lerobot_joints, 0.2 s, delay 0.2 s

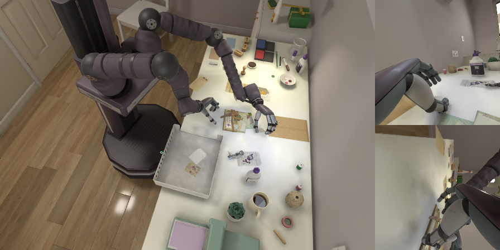R joints -15 68 7 121 -26 -43 -89, 513 124 30, 68 24 -69, -33 95 0, 65, tips 15 -13 139, 15 97 141, 7 35 80, -9 32 70, -22 31 63. L joints 44 92 37 65 -111 -37 46, 778 153 30, 35 -72 -60, -76 15 -63, 48, tips 17 -12 139, 21 -75 141, 4 -75 141, -12 -75 136, -28 -77 121. Torso joints 538. Camera 786 -651 1131, -28 48 -83, 86 52 0
{"right_j1.pos": -14.6, "right_j2.pos": 68.2, "right_j3.pos": 7.2, "right_j4.pos": 120.6, "right_j5.pos": -26.3, "right_j6.pos": -42.6, "right_j7.pos": -89.2, "right_grip.pos": 57, "right_thumb_x.pos": 14.8, "right_thumb_y.pos": -13.5, "right_thumb_z.pos": 139.4, "right_index_x.pos": 14.9, "right_index_y.pos": 97.2, "right_index_z.pos": 140.9, "right_middle_x.pos": 6.7, "right_middle_y.pos": 35.2, "right_middle_z.pos": 79.9, "right_ring_x.pos": -8.7, "right_ring_y.pos": 31.8, "right_ring_z.pos": 69.9, "right_little_x.pos": -22.3, "right_little_y.pos": 31.2, "right_little_z.pos": 62.7, "left_j1.pos": 43.6, "left_j2.pos": 92.2, "left_j3.pos": 36.9, "left_j4.pos": 65.1, "left_j5.pos": -111.4, "left_j6.pos": -37.3, "left_j7.pos": 45.8, "left_grip.pos": 42, "left_thumb_x.pos": 16.9, "left_thumb_y.pos": -11.9, "left_thumb_z.pos": 138.8, "left_index_x.pos": 21.0, "left_index_y.pos": -74.6, "left_index_z.pos": 140.5, "left_middle_x.pos": 4.1, "left_middle_y.pos": -74.8, "left_middle_z.pos": 140.6, "left_ring_x.pos": -12.4, "left_ring_y.pos": -75.1, "left_ring_z.pos": 136.1, "left_little_x.pos": -27.6, "left_little_y.pos": -77.1, "left_little_z.pos": 121.1, "t1.pos": 538.5}

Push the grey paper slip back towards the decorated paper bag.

{"right_j1.pos": -14.6, "right_j2.pos": 68.1, "right_j3.pos": 7.2, "right_j4.pos": 120.7, "right_j5.pos": -26.4, "right_j6.pos": -42.6, "right_j7.pos": -89.2, "right_grip.pos": 57, "right_thumb_x.pos": 14.6, "right_thumb_y.pos": -13.2, "right_thumb_z.pos": 139.3, "right_index_x.pos": 15.0, "right_index_y.pos": 97.0, "right_index_z.pos": 140.9, "right_middle_x.pos": 6.7, "right_middle_y.pos": 35.3, "right_middle_z.pos": 80.0, "right_ring_x.pos": -8.8, "right_ring_y.pos": 31.7, "right_ring_z.pos": 69.9, "right_little_x.pos": -22.4, "right_little_y.pos": 31.2, "right_little_z.pos": 62.8, "left_j1.pos": 39.8, "left_j2.pos": 92.0, "left_j3.pos": 29.2, "left_j4.pos": 57.0, "left_j5.pos": -116.8, "left_j6.pos": -46.3, "left_j7.pos": 56.5, "left_grip.pos": 47, "left_thumb_x.pos": 9.5, "left_thumb_y.pos": -6.4, "left_thumb_z.pos": 137.5, "left_index_x.pos": 20.9, "left_index_y.pos": -74.9, "left_index_z.pos": 140.5, "left_middle_x.pos": 4.1, "left_middle_y.pos": -74.9, "left_middle_z.pos": 140.8, "left_ring_x.pos": -12.4, "left_ring_y.pos": -75.2, "left_ring_z.pos": 136.1, "left_little_x.pos": -27.6, "left_little_y.pos": -77.3, "left_little_z.pos": 121.1, "t1.pos": 538.2}
